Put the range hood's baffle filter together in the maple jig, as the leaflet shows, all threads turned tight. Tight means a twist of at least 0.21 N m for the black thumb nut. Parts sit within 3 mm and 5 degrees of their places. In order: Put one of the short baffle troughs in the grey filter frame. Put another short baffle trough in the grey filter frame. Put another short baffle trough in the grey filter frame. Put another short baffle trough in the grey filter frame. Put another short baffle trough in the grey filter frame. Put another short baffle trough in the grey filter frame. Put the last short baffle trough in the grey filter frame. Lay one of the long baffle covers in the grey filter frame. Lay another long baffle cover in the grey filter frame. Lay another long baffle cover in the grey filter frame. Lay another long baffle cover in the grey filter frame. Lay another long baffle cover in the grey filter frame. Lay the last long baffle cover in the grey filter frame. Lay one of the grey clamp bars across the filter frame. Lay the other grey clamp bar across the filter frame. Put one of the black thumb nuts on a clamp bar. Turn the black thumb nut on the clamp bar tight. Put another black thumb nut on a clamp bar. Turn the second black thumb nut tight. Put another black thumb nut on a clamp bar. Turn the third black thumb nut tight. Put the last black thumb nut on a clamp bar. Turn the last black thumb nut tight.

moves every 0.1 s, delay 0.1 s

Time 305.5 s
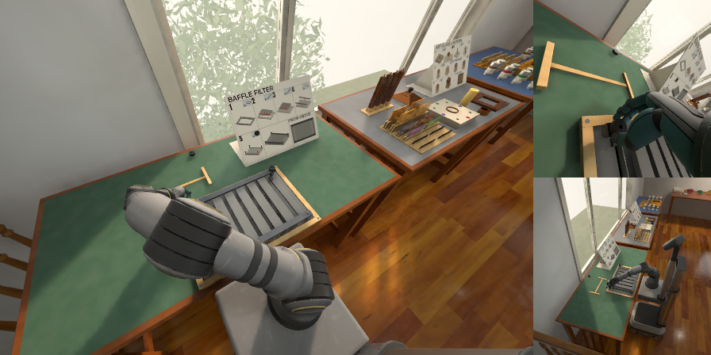C549 R427651347500600500529500596017t507525603i522552604m505558605e476564280

hold
R504499502500503499500
R503499502500510499500
R503500502500519499500t515533483i496485494
R503500502500526500500
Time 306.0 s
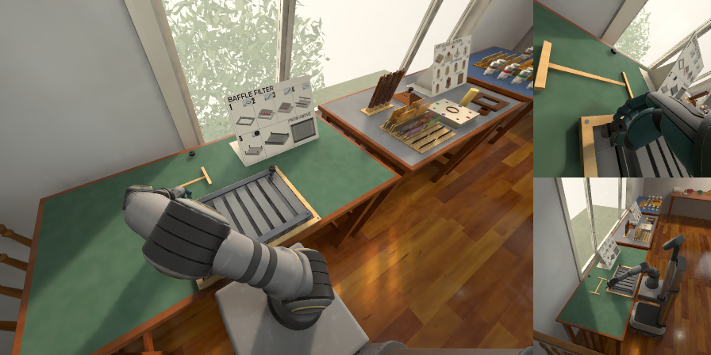C549 R427651347500600500532500595017t508525604i521553605m504557605e476565280

R503499502500527500500
R504499501499521500500
R505499500t506531484i497486494m500477489
R503499497499506500500t494516492i498490496m500484493
hold
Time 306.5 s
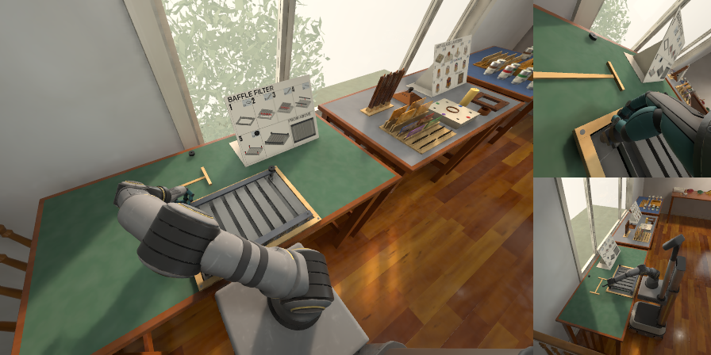C549 R428651348500600500558500582000t525546596i519547603m505548602e470570281

R498499496t493512494i499488496m499488495
Rt493513493i499487495m501487494
R499499496t493511494i499488496m502487495
R499496496t491507497i498491497m501490496
R498493496t493504499i499493498m498491497
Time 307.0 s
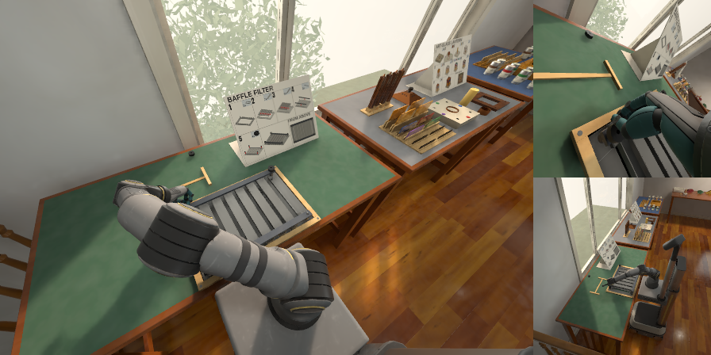C549 R428651348501600500559500581000t525545598i519547604m508548604e470570281

R497490497t492496502i500499499m498497498
R498488496t492479506i501510501m499509500
R499489497t490470506i501514501m499514500
Rt491472504i501515500m500516500
Ri500511500
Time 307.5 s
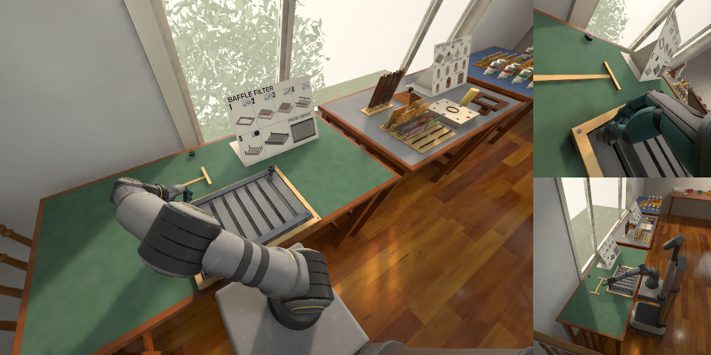C549 R428648348500600500559500581014t518529603i520555605m506556605e471569282

Rm500505500
R501499500
hold
hold
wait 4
R501501500500498500500t500502500i500499500m500499500
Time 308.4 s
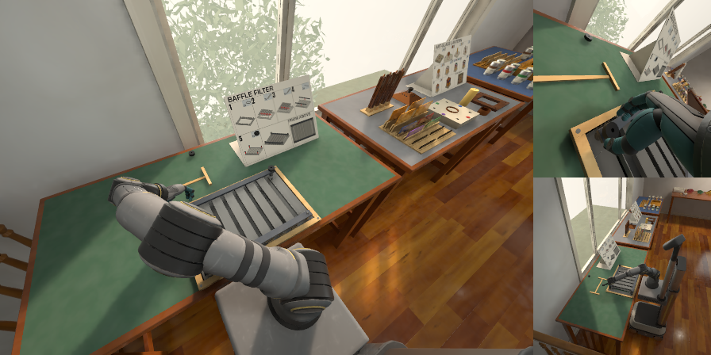C549 R428647347500600499559500581041t513512604i520566605m506566605e472568281

R500503499501495500500t500507500i500497500m500497500
R500505499501487500500t500502500i500499500m500499500
R500506499501479501500t500506500i500497500m500497500
R500506499500471500500t500499500i500499500m500499500
R500506500500466500500
